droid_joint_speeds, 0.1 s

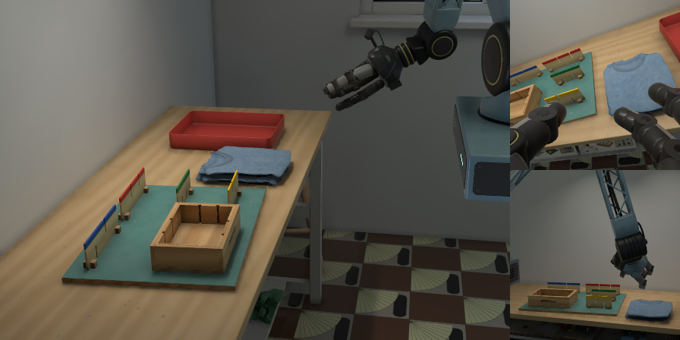R joints 75 38 2 126 -93 -62 136, 443 -445 256, 88 17 -45, -4 -91 -41, 52, tips 0 -44 182, 30 65 181, 0 31 181, -30 66 182. Torso joints 565. Camera 289 1389 755, 19 -91 -36, -98 -19 -3

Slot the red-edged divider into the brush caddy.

[-0.58, -0.21, 0.21, 0.09, 0.51, 0.97, 0.69, 0.73, 0.000, 0.021, -0.016, 0.000, 0.000, 0.000, 0.000, 0.000, 0.000, 0.000, -0.022, -0.010, 0.002]
